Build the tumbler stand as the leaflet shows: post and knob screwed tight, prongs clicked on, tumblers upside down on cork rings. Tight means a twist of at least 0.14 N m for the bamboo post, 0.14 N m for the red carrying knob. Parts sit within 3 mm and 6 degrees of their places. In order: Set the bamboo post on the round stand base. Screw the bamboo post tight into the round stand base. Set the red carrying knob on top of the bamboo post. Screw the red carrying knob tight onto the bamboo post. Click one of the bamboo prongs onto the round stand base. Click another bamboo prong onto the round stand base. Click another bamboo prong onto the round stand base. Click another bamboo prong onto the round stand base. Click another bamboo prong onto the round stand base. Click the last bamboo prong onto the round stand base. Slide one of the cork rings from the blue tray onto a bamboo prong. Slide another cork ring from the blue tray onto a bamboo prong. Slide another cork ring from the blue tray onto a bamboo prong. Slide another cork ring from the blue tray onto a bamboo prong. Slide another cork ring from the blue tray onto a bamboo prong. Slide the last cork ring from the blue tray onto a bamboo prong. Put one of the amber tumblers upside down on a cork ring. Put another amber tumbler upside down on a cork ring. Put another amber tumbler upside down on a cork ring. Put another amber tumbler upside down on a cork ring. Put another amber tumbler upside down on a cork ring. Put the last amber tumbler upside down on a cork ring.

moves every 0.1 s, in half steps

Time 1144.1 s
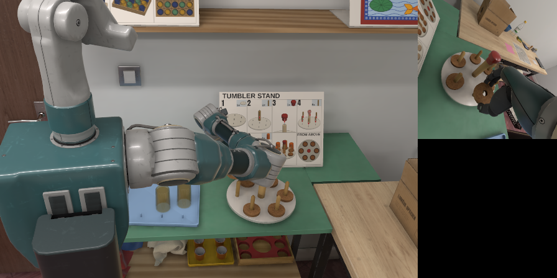C535 R529715513500600500591500458050t515513624i524578626m506578625r490543556l478542551e538657448

R517514481498514501500
hold
hold
hold
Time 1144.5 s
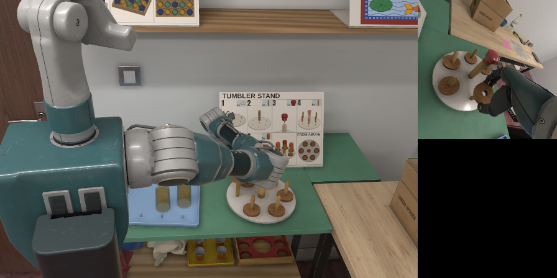C535 R531717511499600499588500452050t515513624i524578626m506578625r490543556l478542551e539658447

hold
R497514497
R495530498
R495544498
R497548497
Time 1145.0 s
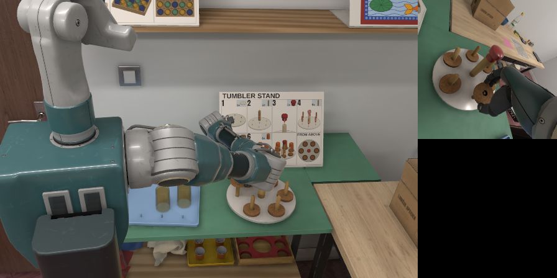C535 R531722511499600499588500452050t515513624i524578626m506578625r490543556l478542551e537660447

R497560497
R499564496
R497554499
R499538498
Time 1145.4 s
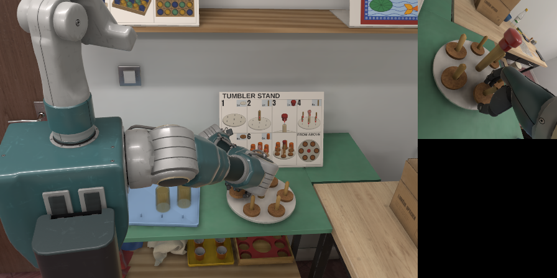C535 R531735511499600499588500452050t515513624i524578626m506578625r490543556l478542551e533665448

R497520497
R499506496
hold
R499502496499500498500
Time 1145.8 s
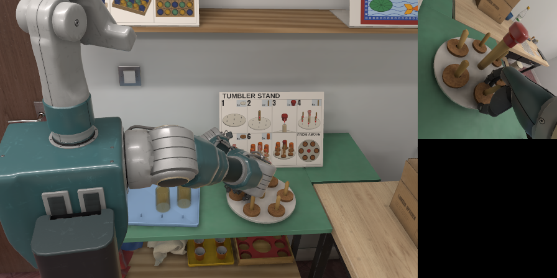C535 R531737512499600500588501452050t515513624i524578626m506578625r490543556l478542551e532665448

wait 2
Rt501507500i499496500m500496500
Rt501500500i500499500m500499500
Rt500499500i500501500m500501500
R497496497t500498500i500502500m500502500
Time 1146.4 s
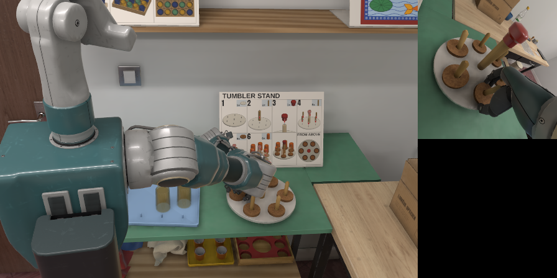C535 R531737511499600500588500452052t515512624i524579626m506580626r490543556l478542551e532665448

R497476497500492500500t500498500i500502500m500502500
R497450497500484500500t500497500i500503500m500503500
R494424496500468500500t500494500i500507500m500506500r500500503l500499503e545462488
R485416495500454500500t500496500r500499504e550454485
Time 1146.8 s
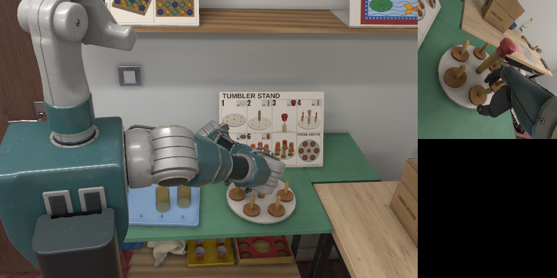C535 R530726511500600500594500467062t515508624i524584626m506585626r490543557l478541552e537661446

R474422492500444500500t500498500r500498507l501498506e545456484
R458436489498444501500
R443452488498444501500r500501503l500500503
R430466487498444501500r500500502l500500502
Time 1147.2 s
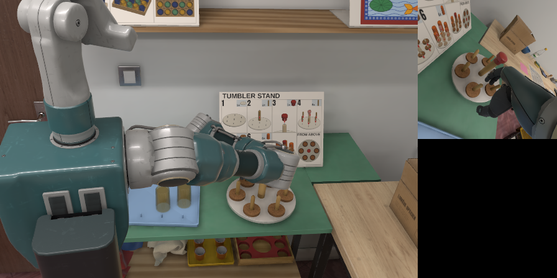C535 R521714509500600500600500507065t515507624i524587626m506587626r490542563l478540557e545654443

R416480483499442503500r500500502l500500502
R404490481501444502500r500499503
R395496478500446500500r500499501
R390500477500448500500r500499501e480512516
